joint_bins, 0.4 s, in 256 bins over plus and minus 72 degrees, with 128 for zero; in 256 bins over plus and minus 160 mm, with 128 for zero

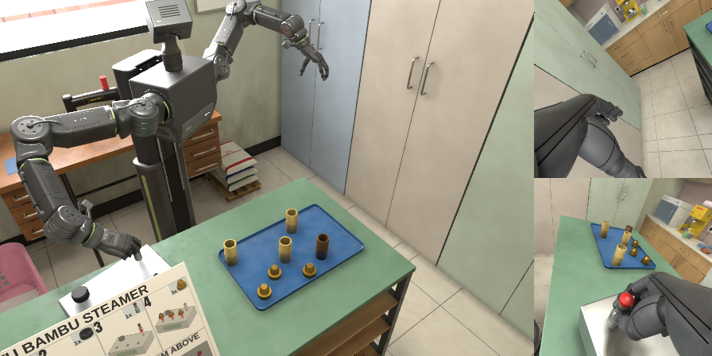R joints 70 122 -92 99 143 -61 -57, 243 -525 120, -12 33 -94, 94 34 0, 0, tips 14 39 101, 22 56 107, 4 40 101, -9 36 47, -18 35 43. L joints 26 118 -15 122 102 -54 27, 413 389 296, 0 0 -100, -100 0 0, 81, tips 13 10 103, 18 -89 104, 3 -90 105, -11 -90 102, -24 -88 86. Torso joints 733. Base. Camera 915 -991 929, -36 70 -62, 89 45 -2

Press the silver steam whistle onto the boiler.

129 126 125 127 128 130 126 1 128 128 128 128 128 128 128 128 128 128 128 128 128 128 128 128 128 128 128 128 128 128 255 128 128 128 128 128 128 128 128 128 128 128 128 128 128 128 128 128 128 128
